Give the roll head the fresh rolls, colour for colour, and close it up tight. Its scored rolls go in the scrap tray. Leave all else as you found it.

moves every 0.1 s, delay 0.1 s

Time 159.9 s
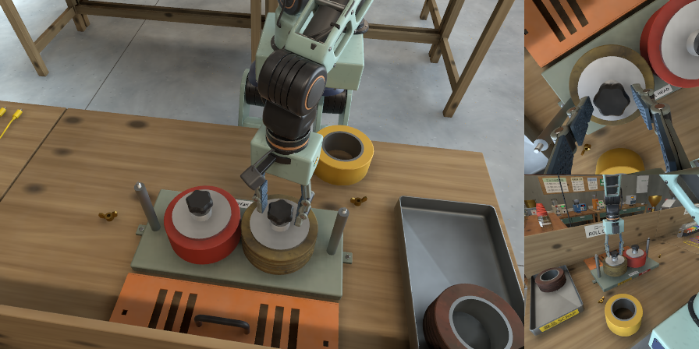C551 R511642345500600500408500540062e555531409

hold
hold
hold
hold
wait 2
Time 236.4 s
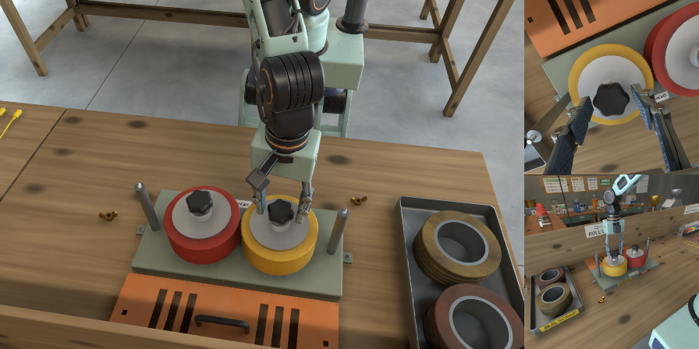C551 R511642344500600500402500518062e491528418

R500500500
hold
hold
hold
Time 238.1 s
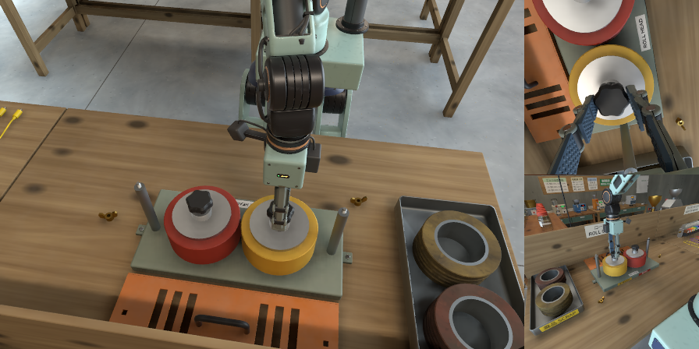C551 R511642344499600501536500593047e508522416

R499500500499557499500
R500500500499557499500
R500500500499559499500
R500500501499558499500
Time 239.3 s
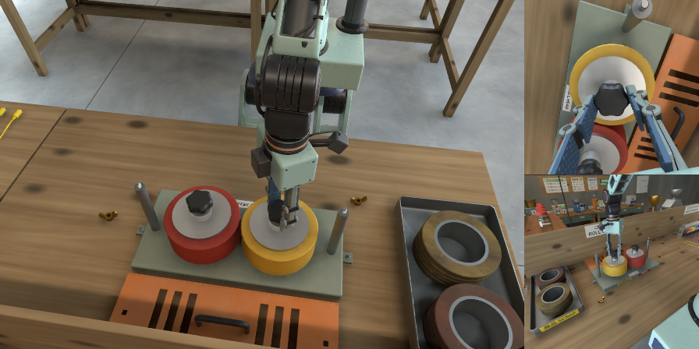C551 R511642344500600501517501401047e527522414

R500499500499558499500e510500501
R500499500499558500500
R500499500499558500500
R500499500499557500500
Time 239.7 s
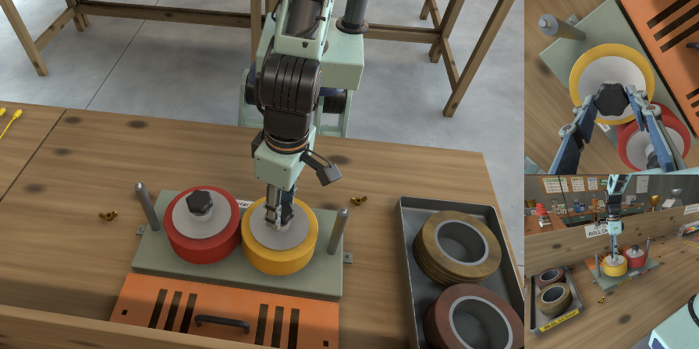C551 R511642344500600501436501423047e532522413

R500499499499550500500
R500499499499540500500
R500499499499531500500
R500499499499526500500
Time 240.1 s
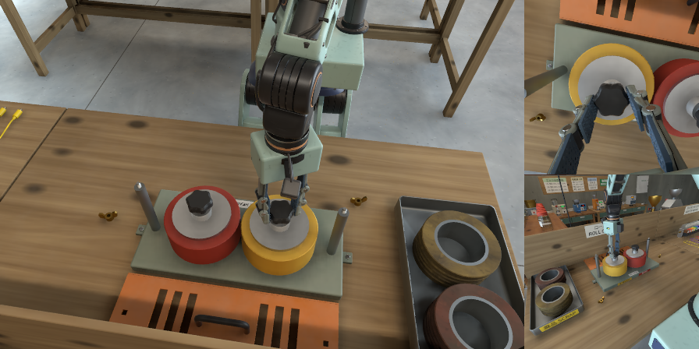C551 R511642344500600501402500482047e537524412

R500499499499520500500
R500499499499515500500
R500499499499512500500
R500499499499510500500
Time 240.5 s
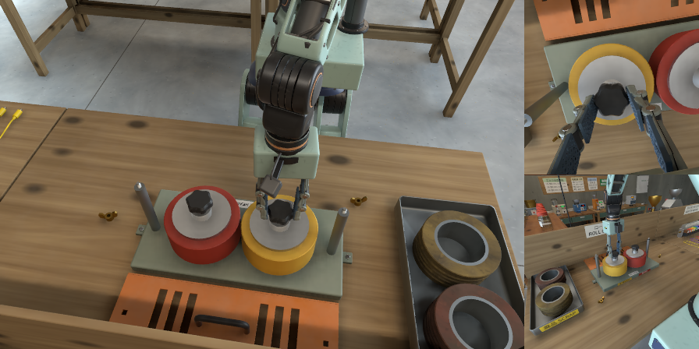C551 R511642344500600501400500508047e539524412

hold
hold
R500499499499503500515
hold
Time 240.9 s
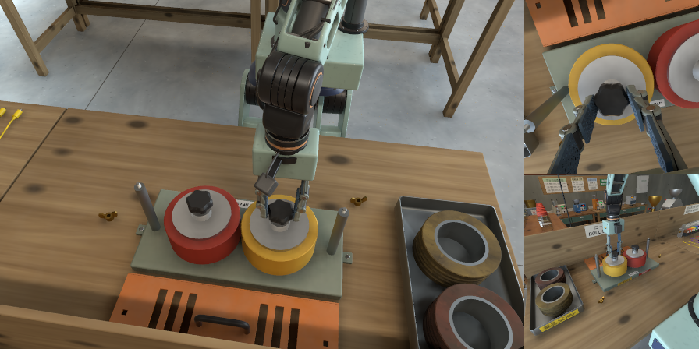C551 R511642344500600500401500513047e540524412

hold
hold
R500498501
R500487501
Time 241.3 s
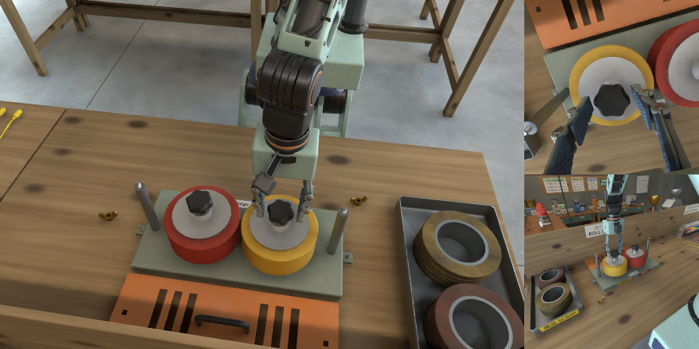C551 R511642344500600499401500515062e540524413

R499475500500498500500
R497471496500486500500
R494476491501472500472
R490487484501458500500
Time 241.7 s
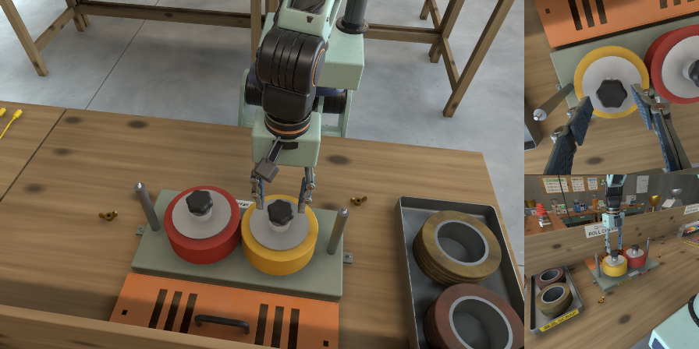C551 R510632343500600499400500501062e537521416

R487497479500449501500
R486504478500445501500
R487507479500444500500
R487509480499443500500
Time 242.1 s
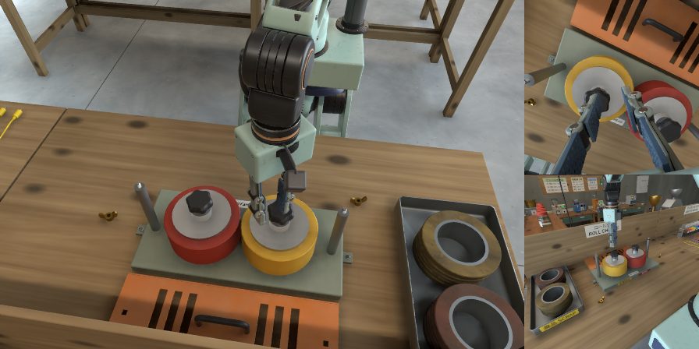C551 R505631335500600501427500431034e530525409

R488509482499444500500
R489508483499444500500
R490508483499443501500
R489508483499443501500
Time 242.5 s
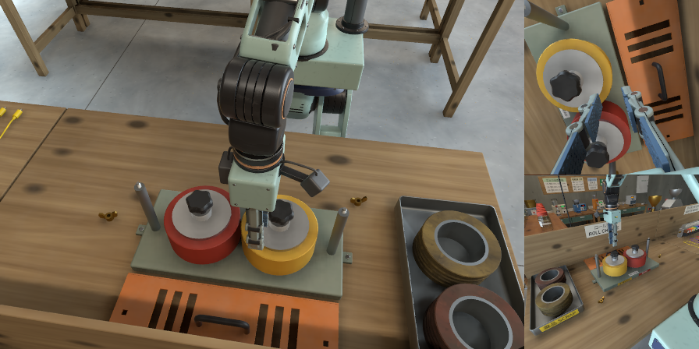C551 R499635327500600500503500400034e521530404

R490507483500444500500
R489508483500444500500
R489508483499444501500
R489508483499443501500
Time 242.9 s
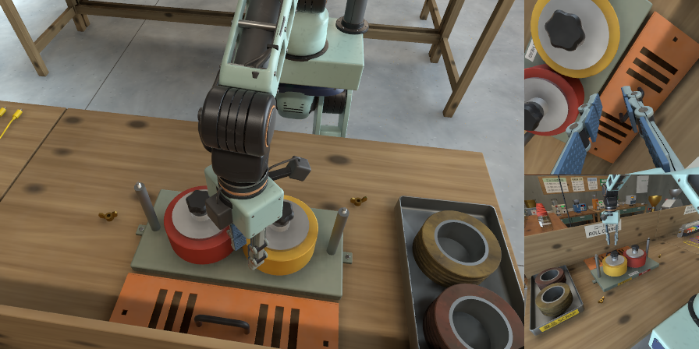C551 R495638319500600500577500436034e512537398

R490508483499443500500
R489509483500444500500
R489509482499443501500
R489511482499443501500
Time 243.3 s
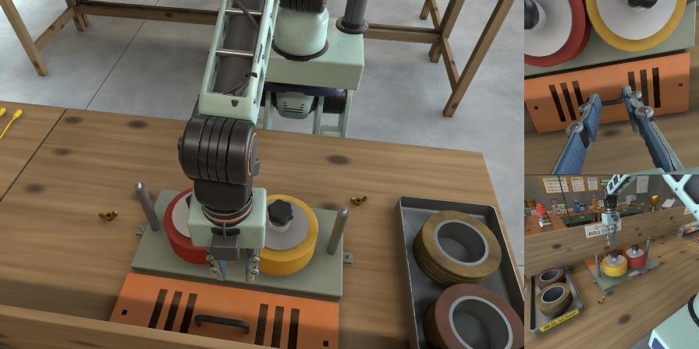C551 R490642312500600500599500516034e504547394

R489514483500444501500
R490519484500444501500
R491523486499445500500
R493523490499455500500
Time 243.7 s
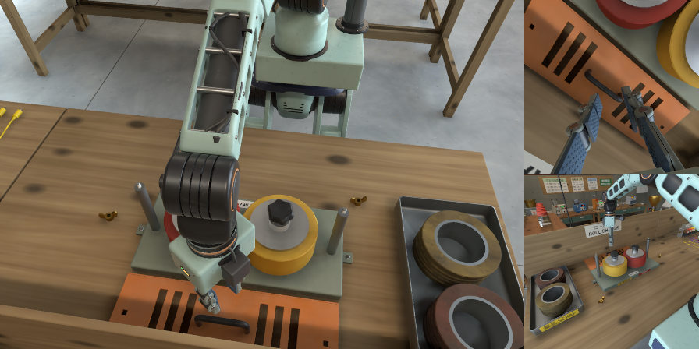C551 R486649305500600500553500585034e499559388

R496521494499468500500
R499513497499483501500
R500505499
R501500500500500500500
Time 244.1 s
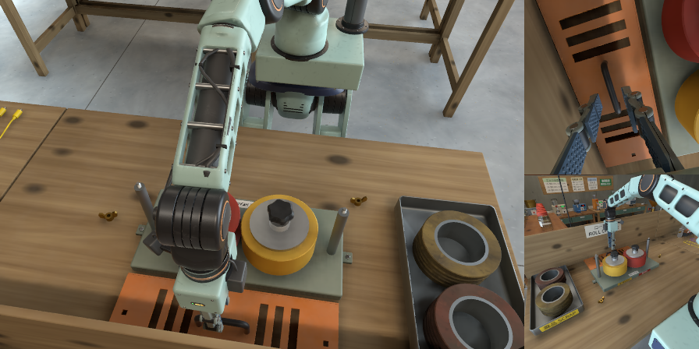C551 R484656302500600500515500599034e497564387

hold
hold
R501511501
R501522501
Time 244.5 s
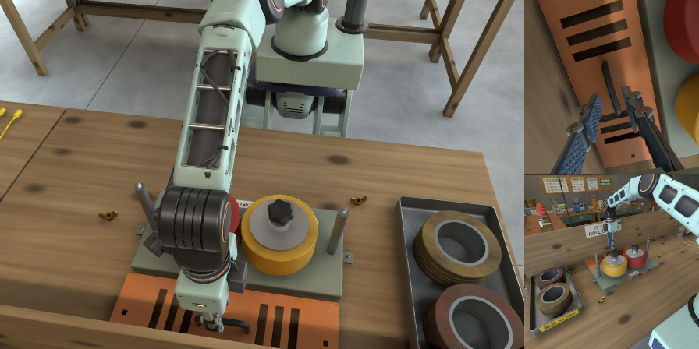C551 R484656302500600500516500599034e497565386

R500526500500499500500
R500519499
R500510500
R500503500
